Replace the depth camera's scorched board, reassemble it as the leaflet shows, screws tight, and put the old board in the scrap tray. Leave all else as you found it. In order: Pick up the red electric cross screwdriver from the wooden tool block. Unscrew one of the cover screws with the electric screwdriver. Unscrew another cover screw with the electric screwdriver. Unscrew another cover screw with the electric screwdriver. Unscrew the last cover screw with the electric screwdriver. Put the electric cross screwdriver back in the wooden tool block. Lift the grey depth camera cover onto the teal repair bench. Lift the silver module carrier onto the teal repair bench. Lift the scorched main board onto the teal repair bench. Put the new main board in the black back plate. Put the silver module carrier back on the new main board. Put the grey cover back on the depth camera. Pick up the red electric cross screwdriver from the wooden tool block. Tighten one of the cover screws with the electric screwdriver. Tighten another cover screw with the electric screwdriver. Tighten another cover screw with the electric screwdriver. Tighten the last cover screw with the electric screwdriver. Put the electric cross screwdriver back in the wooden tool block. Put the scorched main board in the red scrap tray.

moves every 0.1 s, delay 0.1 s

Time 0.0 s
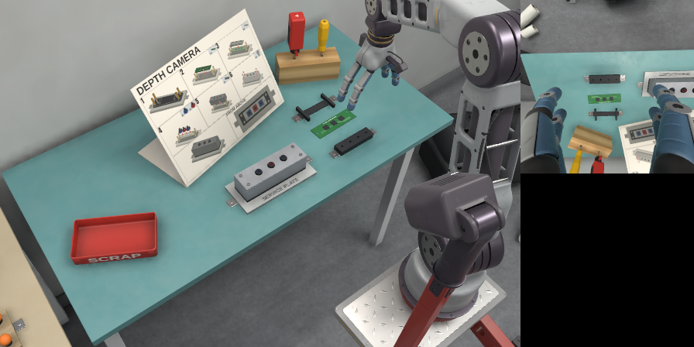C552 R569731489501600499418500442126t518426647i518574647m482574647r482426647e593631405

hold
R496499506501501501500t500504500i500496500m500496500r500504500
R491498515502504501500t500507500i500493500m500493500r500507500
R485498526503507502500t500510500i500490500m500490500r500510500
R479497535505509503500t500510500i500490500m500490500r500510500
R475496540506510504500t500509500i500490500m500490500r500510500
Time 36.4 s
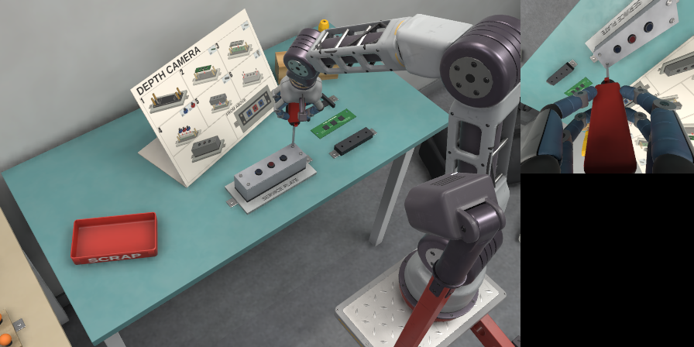C552 R524735476499594533400500498031t519478646i518526646m482530646r482479646e584631397

hold
hold
hold
R500506500
hold
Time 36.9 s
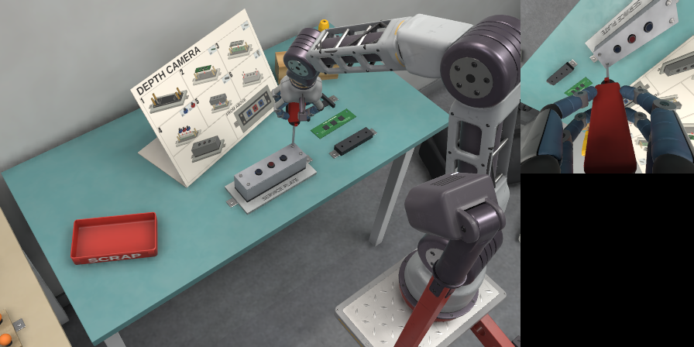C552 R524735476499594533400500498031t519478646i518526646m482530646r482479646e584631397

hold
hold
hold
hold
R501506500
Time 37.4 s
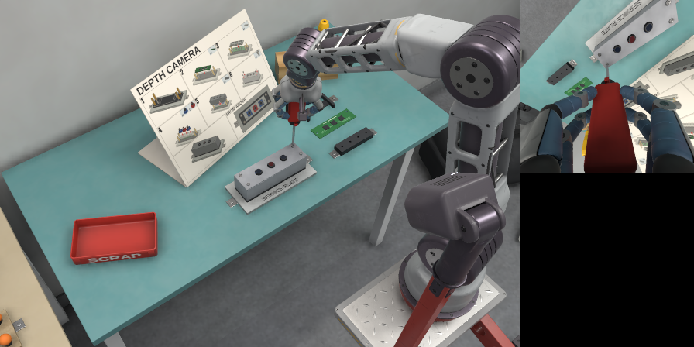C552 R524734476499594533400500498031t519478646i518526646m482530646r482479646e584631397

hold
hold
hold
hold
hold
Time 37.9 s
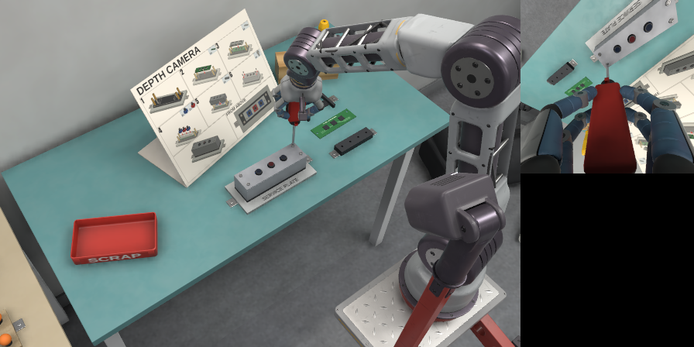C552 R524734476499594533400500498031t519478646i518526646m482530646r482479646e585631396

hold
hold
R500506500
hold
hold
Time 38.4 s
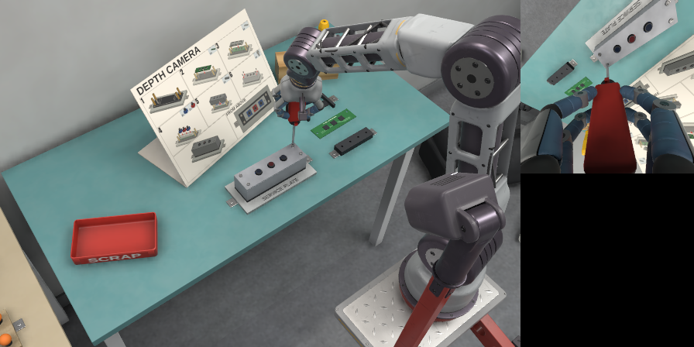C552 R524734476499594533400500498031t519478646i518526646m482530646r482479646e585631396

hold
hold
R501505500
R501502500
R500497500
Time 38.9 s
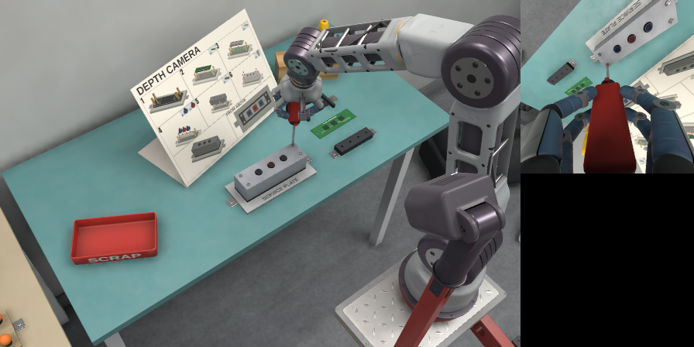C552 R524734476499594533400500498031t519478646i518526646m482530646r482479646e585631396

R500493500
R499490499
R493490495
R484493489
R474496481
